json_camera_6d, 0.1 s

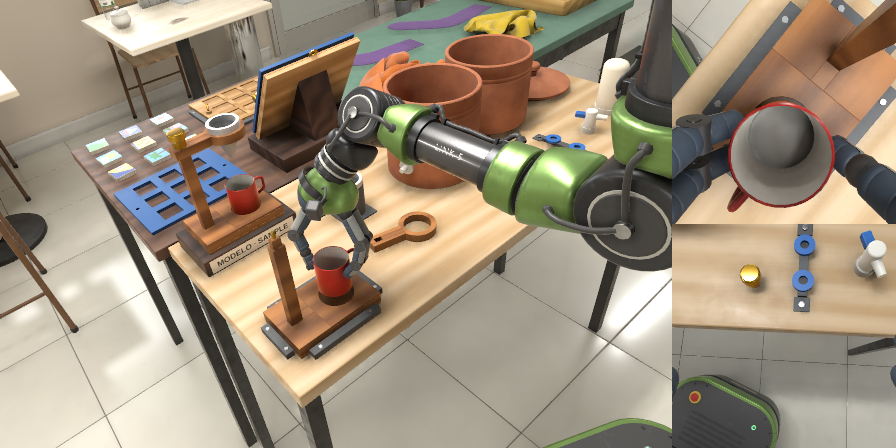R 560 -224 898, -26 49 83, 68 -52 51, 126, tips 0 -75 146, 12 74 147, -12 74 147. L -8 60 795, 4 93 37, -95 -9 31, 47, tips 0 32 145, 12 -32 146, -12 -33 146. Camera 628, -12 -77 -63
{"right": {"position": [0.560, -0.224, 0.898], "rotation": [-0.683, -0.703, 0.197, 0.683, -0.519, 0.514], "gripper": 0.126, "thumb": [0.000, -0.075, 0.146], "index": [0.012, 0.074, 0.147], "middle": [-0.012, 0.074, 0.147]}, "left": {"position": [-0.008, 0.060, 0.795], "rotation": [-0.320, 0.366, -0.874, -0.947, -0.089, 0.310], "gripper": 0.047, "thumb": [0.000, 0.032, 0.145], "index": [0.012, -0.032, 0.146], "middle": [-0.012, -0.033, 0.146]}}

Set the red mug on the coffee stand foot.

{"right": {"position": [0.560, -0.224, 0.898], "rotation": [-0.683, -0.703, 0.197, 0.683, -0.519, 0.514], "gripper": 0.126, "thumb": [0.000, -0.075, 0.146], "index": [0.012, 0.074, 0.147], "middle": [-0.012, 0.074, 0.147]}, "left": {"position": [-0.008, 0.061, 0.794], "rotation": [-0.312, 0.374, -0.873, -0.949, -0.083, 0.303], "gripper": 0.033, "thumb": [0.000, 0.020, 0.142], "index": [0.012, -0.022, 0.144], "middle": [-0.012, -0.022, 0.144]}}
